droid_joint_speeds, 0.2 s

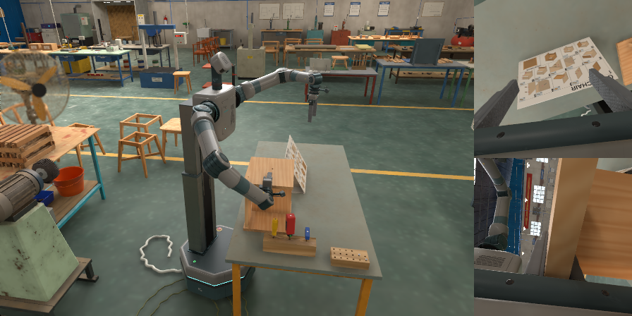R joints 75 54 -123 92 10 67 131, 456 -170 313, -24 97 1, 0 1 -100, 18. L joints 111 64 -102 105 -79 95 40, 553 422 488, 0 0 -100, 0 -100 0, 128. Torso joints 886. Base. Camera 954 -1728 1220, -37 82 -44, 91 40 -1

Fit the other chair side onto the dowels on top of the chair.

[-0.05, 0.01, 0.05, -0.01, 0.08, 0.12, -0.02, 1.00, 0.00, 0.01, 0.00, 0.01, 0.00, 0.00, 0.00, 0.00, 0.000, 0.000, 0.000, 0.00]
